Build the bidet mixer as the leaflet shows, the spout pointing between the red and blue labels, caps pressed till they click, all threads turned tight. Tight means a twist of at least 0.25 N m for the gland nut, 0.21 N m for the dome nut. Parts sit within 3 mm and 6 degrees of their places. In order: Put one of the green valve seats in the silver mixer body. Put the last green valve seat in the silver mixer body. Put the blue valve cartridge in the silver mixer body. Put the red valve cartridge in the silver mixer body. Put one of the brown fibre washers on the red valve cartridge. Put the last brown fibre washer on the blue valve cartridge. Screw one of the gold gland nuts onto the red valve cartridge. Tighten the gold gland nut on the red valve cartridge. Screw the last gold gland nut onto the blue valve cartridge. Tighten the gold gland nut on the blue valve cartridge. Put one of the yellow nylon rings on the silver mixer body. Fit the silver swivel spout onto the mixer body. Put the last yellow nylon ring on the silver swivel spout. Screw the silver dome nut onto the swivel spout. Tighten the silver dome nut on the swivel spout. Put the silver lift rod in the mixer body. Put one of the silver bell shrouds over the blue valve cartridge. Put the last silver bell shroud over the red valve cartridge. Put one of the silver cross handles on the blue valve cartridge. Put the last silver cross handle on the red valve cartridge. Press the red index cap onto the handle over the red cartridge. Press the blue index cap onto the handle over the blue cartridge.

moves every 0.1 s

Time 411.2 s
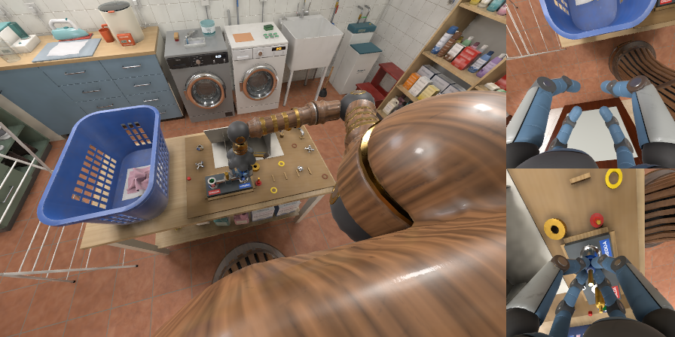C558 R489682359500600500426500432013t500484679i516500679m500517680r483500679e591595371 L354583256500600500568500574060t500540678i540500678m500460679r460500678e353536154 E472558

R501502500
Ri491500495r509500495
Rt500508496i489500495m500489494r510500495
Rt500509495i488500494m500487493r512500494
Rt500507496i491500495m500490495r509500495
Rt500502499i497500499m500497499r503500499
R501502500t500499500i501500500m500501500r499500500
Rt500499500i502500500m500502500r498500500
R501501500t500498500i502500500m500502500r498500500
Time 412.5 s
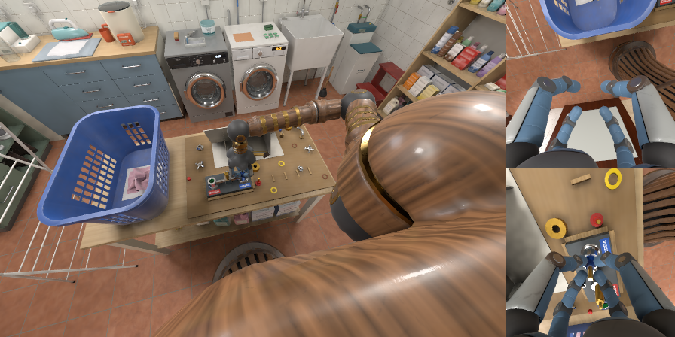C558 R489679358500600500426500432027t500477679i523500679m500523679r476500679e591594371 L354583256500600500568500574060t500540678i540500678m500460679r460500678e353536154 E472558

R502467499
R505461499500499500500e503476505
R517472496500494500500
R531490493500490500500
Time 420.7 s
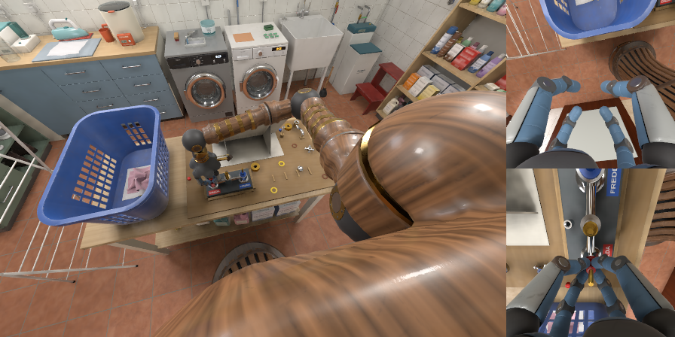C558 R450682350500600500447500415012t500485679i516500679m500517679r484500679e550597378 L355583256500600500568500574060t500540678i540500678m500460679r460500678e353536154 E472558

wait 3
Rt500505498i493500497m500492496r506500497
R502501499t500501500i499500500m500499500r501500500
Rt500499500i501500500m500501500r499500500
R502500500t500498500i502500500m500502500r498500500
R501499500t500498499i502500499m500502499r498500499
R501495500t500497499i503500499m500503499r497500499
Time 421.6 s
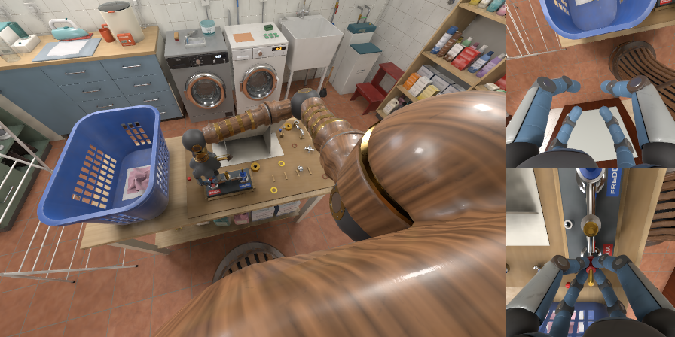C558 R450682350500600500447500415017t500483680i518500679m500519679r481500679e550597378 L355583256500600500568500574060t500540678i540500678m500460679r460500678e353536154 E472558

R501485499t500492500i507500500m500507500r493500500
R502475499t500488500i512500500m500511500r488500500
R504464500i510500500m500509500r491500500
R509458501i506500500m500505500
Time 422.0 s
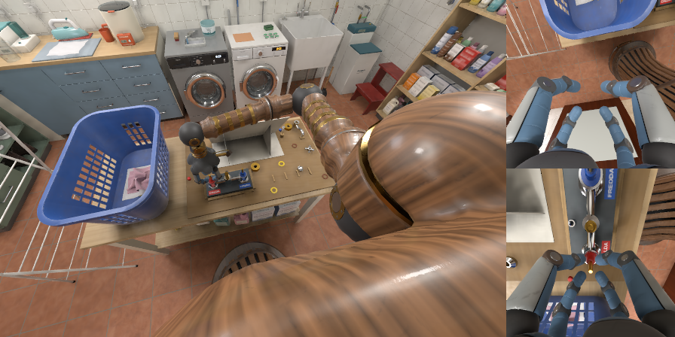C558 R451674350500600501447500415033t500473679i526500679m500527679r474500678e551593380 L355583256500600500568500574060t500540678i540500678m500460679r460500678e353536154 E472558

R526468504500501500500e523481504
R545483506499502500500e543487500
R557494508499503500500e556493495
R561502508499503499500
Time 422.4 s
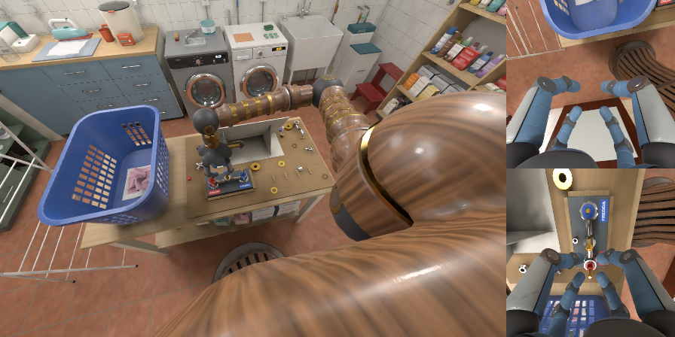C558 R468662353499600501444500417040t500470679i529500679m500530679r470500678e569586380 L355583256500600500568500574060t500540678i540500678m500460679r460500678e353536154 E472558

R561506508500503499500
R560508508500503499500
R559509508
R559509508500502499500e560494473
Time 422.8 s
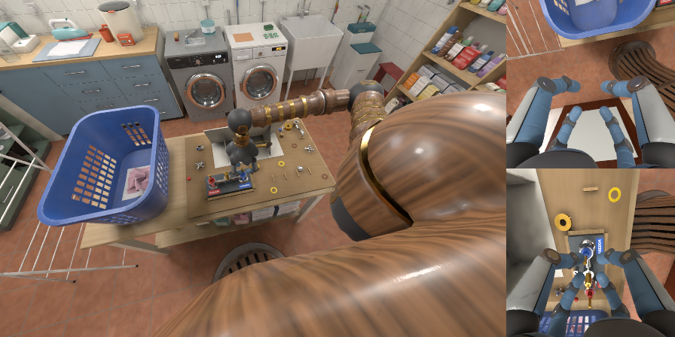C558 R494666356500600500441500419040t500470679i529500679m500530679r470500678e597586370 L354583256500600500568500574060t500540678i540500678m500460679r460500678e353536154 E472558

R560509508500503500500e560490468
R560509508500503499500
R560508508500503499500
R559508509500503500500
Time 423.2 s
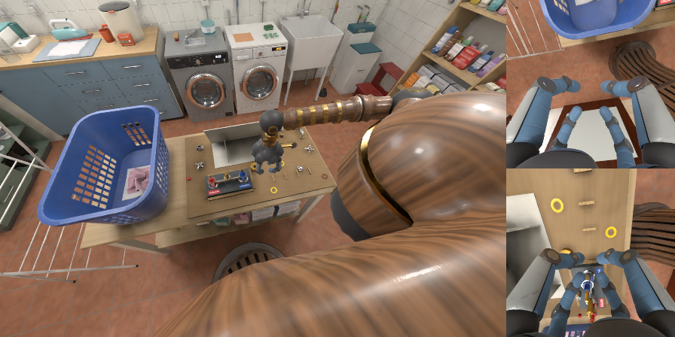C558 R520670360500600501438500422040t500470679i529500679m500530679r470500678e623582354 L354583256500600500568500574060t500540678i540500678m500460679r460500678e352536154 E472558

R559509510500503500500
R559509512500503499500
R557509517500503499500
R554509522500503499500
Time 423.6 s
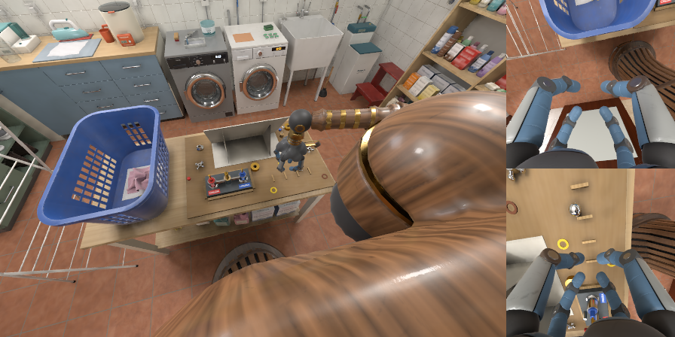C558 R546674366500600500434500425040t500470679i529500679m500530679r470500678e642576334 L354583256500600500568500574060t500540678i540500678m500460679r460500678e352536154 E472558

R549509529500503500500
R544509538500503500500
R533508547500503499500
R522507553501502499500e490499517
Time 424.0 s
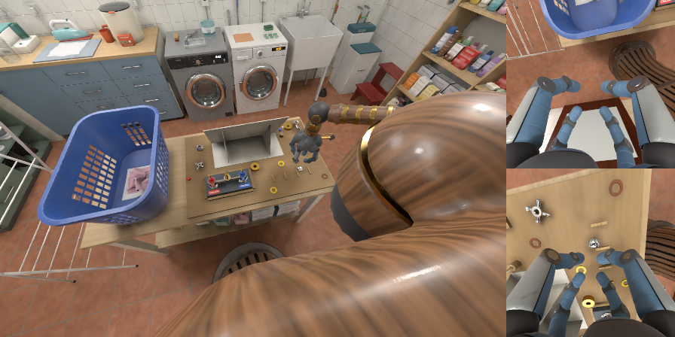C558 R565678383500600499431499428040t500470679i529500679m500530679r470500678e646574327 L354583256500600500568500574060t500540678i540500678m500460679r460500678e352536155 E472558

R510507556501502500500e484504525
R503508558501503500500e478509531
R499514557501503499500e474512534
R498521552501503499500e472517532
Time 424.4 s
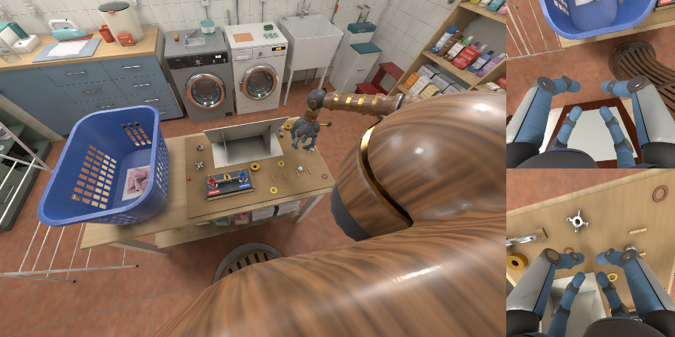C558 R569683408500600499428499430040t500470679i529500679m500530679r470500678e637577339 L354583256500600500568500574060t500540678i540500678m500460679r460500678e352536154 E472558

R497530539e475523524
R498536526502501500500e479524517
R499531512502501500500
R499521502
